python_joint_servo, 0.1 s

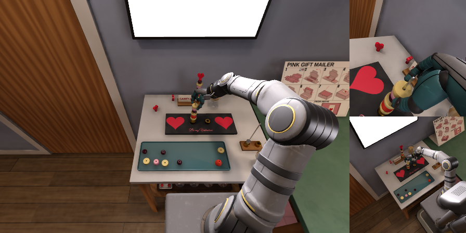R joints 38 32 39 96 21 36 -43, 550 52 155, -13 26 -96, 90 44 0, 22, tips 11 16 105, 12 64 106, 5 36 57. Torso joints 547. Base. Head -1 50. Camera 17 158 696, 65 -1 -76, -1 -100 0
arm.servo_j([0.668, 0.556, 0.687, 1.669, 0.369, 0.626, -0.743])
arm.gripper.move(0.022)
arm.move_thumb(0.011, 0.016, 0.105)
arm.move_index(0.012, 0.064, 0.106)
arm.move_middle(0.005, 0.036, 0.057)
torso.move(0.547)
base.move(0.000, 0.000, 0.000)
head.move(-0.012, 0.865)

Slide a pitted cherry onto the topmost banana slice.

arm.servo_j([0.668, 0.553, 0.687, 1.668, 0.369, 0.629, -0.742])
arm.gripper.move(0.025)
arm.move_thumb(0.012, 0.014, 0.105)
arm.move_index(0.012, 0.066, 0.106)
arm.move_middle(0.005, 0.036, 0.061)
base.move(0.000, 0.000, -0.001)
